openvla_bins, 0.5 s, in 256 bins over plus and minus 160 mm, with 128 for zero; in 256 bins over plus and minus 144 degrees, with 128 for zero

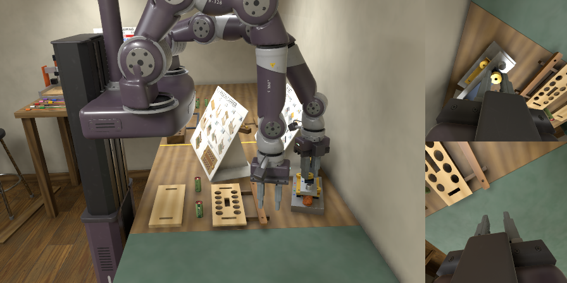R 150 163 884, 4 92 39, 97 6 -24, 33. L 305 101 1049, 3 93 38, -95 14 -27, 23. Base. Camera 1488, -3 -92 -39

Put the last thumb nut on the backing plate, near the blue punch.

128 128 128 128 128 128 89 129 128 128 130 176 148 54 128 128 128
